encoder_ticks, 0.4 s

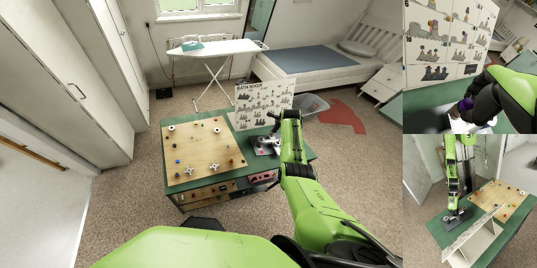R joints 40 20 54 -62 26, 671 -393 112, 0 0 -100, 83 -56 0, 20, tips 15 27 124, 23 63 125, 6 61 125, -10 43 56. Torso joints 787. Base. Camera 122 7 734, 60 5 -80, 9 -100 0
2505,2273,2667,1343,2339,20,15,27,124,23,63,125,6,61,125,-10,43,56,787,0,0,2048

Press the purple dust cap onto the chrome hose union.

2512,2269,2625,1374,2335,5,17,50,117,22,53,122,6,51,121,-10,43,56,786,0,0,2048
